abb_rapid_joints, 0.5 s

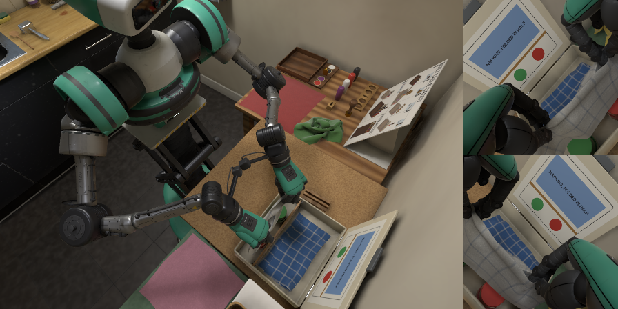R joints 47 46 -51 111 40 -71 37, 515 -138 184, 2 0 -100, 96 27 2, 0, tips 12 49 121, 25 52 126, 6 63 123, -10 43 56, -22 42 51. L joints 49 22 -53 102 26 -82 39, 516 10 183, 1 1 -100, -96 29 -1, 0, tips 17 -40 125, 25 -54 126, 8 -52 126, -10 -43 56, -22 -42 51. Torso joints 322. Base. Camera 631 -310 926, -39 38 -84, 77 64 -7
T_ROB_R: MoveAbsJ [47.4,46.3,-51.2,111.0,40.0,-71.0,36.9], vmax, fine, tool0;
T_ROB_R: g_MoveTo 0.0;
T_ROB_R: Set_thumb [12.3,49.3,121.1];
T_ROB_R: Set_index [24.8,51.9,125.7];
T_ROB_R: Set_middle [6.3,62.8,122.9];
T_ROB_R: Set_ring [-9.7,43.1,55.8];
T_ROB_R: Set_little [-21.9,41.9,50.5];
T_ROB_L: MoveAbsJ [48.5,22.3,-53.3,102.2,26.2,-81.9,39.5], vmax, fine, tool0;
T_ROB_L: g_MoveTo 0.0;
T_ROB_L: Set_thumb [16.9,-40.5,124.9];
T_ROB_L: Set_index [24.6,-53.5,125.8];
T_ROB_L: Set_middle [8.2,-52.2,126.0];
T_ROB_L: Set_ring [-9.9,-42.6,55.8];
T_ROB_L: Set_little [-21.8,-41.9,51.1];
Set_torso [322.5];
Set_base [0.0,0.0,0.0];

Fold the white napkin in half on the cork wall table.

T_ROB_R: MoveAbsJ [50.9,35.5,-53.5,86.9,42.3,-63.1,25.9], vmax, fine, tool0;
T_ROB_R: Set_thumb [17.5,59.7,116.8];
T_ROB_R: Set_index [20.7,41.0,121.0];
T_ROB_R: Set_middle [6.2,59.8,121.8];
T_ROB_R: Set_ring [-9.8,43.3,55.7];
T_ROB_R: Set_little [-21.2,41.2,51.1];
T_ROB_L: MoveAbsJ [52.1,14.4,-53.7,77.7,28.1,-69.3,31.1], vmax, fine, tool0;
T_ROB_L: Set_thumb [17.6,-62.7,115.5];
T_ROB_L: Set_index [21.4,-42.5,121.5];
T_ROB_L: Set_middle [5.4,-40.8,120.2];
T_ROB_L: Set_ring [-10.2,-42.4,55.9];
T_ROB_L: Set_little [-21.2,-41.2,51.4];
